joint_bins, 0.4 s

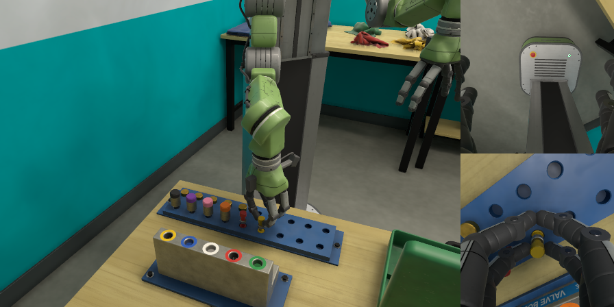R joints 26 -11 16 89 143 120 100, 368 -319 57, -2 8 -100, 97 23 0, 0, tips 18 -7 146, 18 6 146, -18 14 147, -18 -14 146. L joints -18 -47 89 73 115 154 -137, 375 103 283, 0 0 -100, 0 -100 0, 126, tips 18 74 147, 18 -74 147, -18 -74 147, -18 74 147. Torso joints 787. Base. Camera 904 -635 595, -79 33 -51, 39 92 -1

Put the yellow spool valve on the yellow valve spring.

129 121 143 139 110 158 110 0 128 124 130 128 134 130 128 134 130 128 123 130 128 128 128 128 128 128 128 255 128 128 128 128 128 128 128 128 128 128 128 128 128 128 128 128
